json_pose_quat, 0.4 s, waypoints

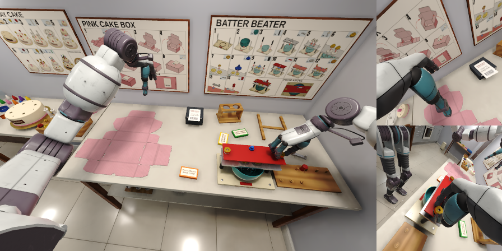R 503 -360 196, 0 0 -100, -12 99 0, 22, tips 20 35 153, 34 78 155, 9 77 154. L 742 286 348, 0 0 -100, -100 0 0, 119, tips 21 13 152, 30 -130 154, 6 -130 154. Base. Camera 104 9 749, 68 8 -73, 12 -99 0
{"right": {"position": [0.503, -0.360, 0.196], "rotation": [0.001, 0.060, -0.998, 0.002], "gripper": 0.022, "thumb": [0.020, 0.035, 0.153], "index": [0.034, 0.078, 0.155], "middle": [0.009, 0.077, 0.154]}, "left": {"position": [0.742, 0.286, 0.348], "rotation": [0.000, -0.707, 0.707, 0.000], "gripper": 0.119, "thumb": [0.021, 0.013, 0.152], "index": [0.030, -0.130, 0.154], "middle": [0.006, -0.130, 0.154]}, "base": [0.000, 0.000, 0.000]}

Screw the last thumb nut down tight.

{"right": {"position": [0.503, -0.360, 0.195], "rotation": [-0.003, 0.276, -0.961, 0.002], "gripper": 0.029, "thumb": [0.021, 0.032, 0.153], "index": [0.034, 0.083, 0.155], "middle": [0.009, 0.082, 0.154]}, "left": {"position": [0.743, 0.287, 0.348]}}
